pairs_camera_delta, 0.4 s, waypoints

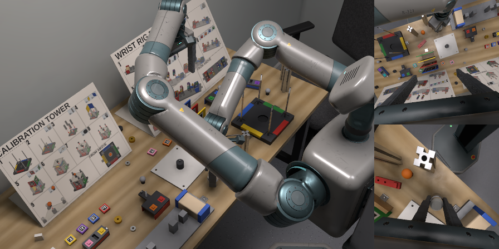R 90 188 1561, 3 70 71, -10 71 -69, 39. L -36 -157 1506, 3 70 71, -73 50 -46, 128. Base. Camera 1275, -3 -70 -71

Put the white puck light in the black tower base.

R: position x=+0 y=-9 z=-9 rotation rx=+0.0 ry=+0.1 rz=-0.1 grip=-10 | L: position x=+0 y=+0 z=+0 | base forward=+0 left=+0 turn_left=+0.0
